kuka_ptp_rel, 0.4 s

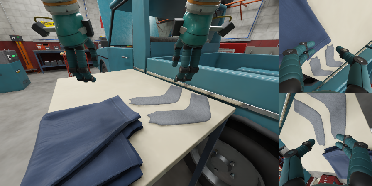R joints 79 50 -57 110 63 -92 -108, 515 -121 999, 42 0 -91, -91 0 -42, 55, tips 0 -37 145, 12 36 147, -12 36 147. L joints 104 61 -91 112 -104 68 77, 516 149 998, 42 -1 -91, 91 0 42, 56, tips 0 37 145, 12 -36 146, -12 -36 147. Torso joints 483. Base. Head 0 26. Camera 200 0 1070, 90 0 -43, 0 -100 0

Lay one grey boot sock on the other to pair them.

R: PTP_REL {A1 -0.01, A2 0.03, A3 0.01, A4 0.06, A5 0.00, A6 -0.01, A7 0.03}
L: PTP_REL {A1 0.01, A2 0.01, A3 0.00, A4 0.05, A5 -0.01, A6 0.02, A7 0.04}
L: GRIP(55.5)
SET_base({forward -2.5, left -24.7, turn_left 1.98})
